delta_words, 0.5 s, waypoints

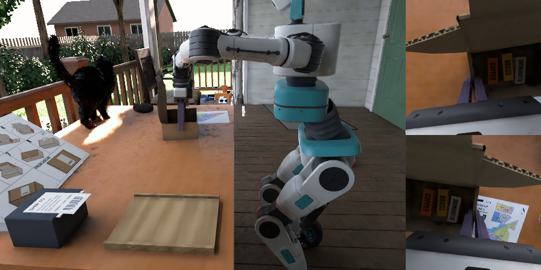R -113 357 1293, -7 100 -1, -3 0 100, 9. L -105 357 1067, -7 100 0, -3 0 100, 9. Base. Camera 413, -2 35 94, 100 5 0

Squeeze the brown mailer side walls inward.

R right 9 up 9 near 10 cw 3 close 9 L left 4 up 9 near 11 cw 3 close 9 B500500500
